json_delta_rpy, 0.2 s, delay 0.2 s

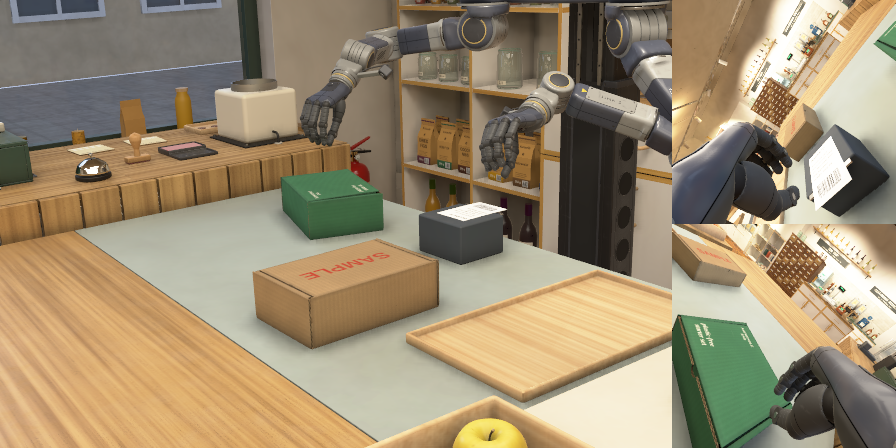R 548 -280 960, 25 6 -97, 94 24 26, 12, tips 15 33 124, 21 60 125, 4 61 125, -12 61 122, -27 63 109. L 502 180 950, 52 26 -81, -85 16 -50, 23, tips 15 -28 124, 21 -66 125, 4 -66 125, -13 -66 122, -28 -68 110. Base. Camera 1794 1226 1338, -62 -73 -28, -76 65 -5

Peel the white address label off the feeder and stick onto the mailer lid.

{"right": {"position": {"x": -0.8, "y": -2.0, "z": -0.9}, "grip": 0.12}, "left": {"position": {"x": -1.7, "y": -2.0, "z": -0.1}, "rotation": {"roll": 0.0, "pitch": -0.4, "yaw": 0.3}}}
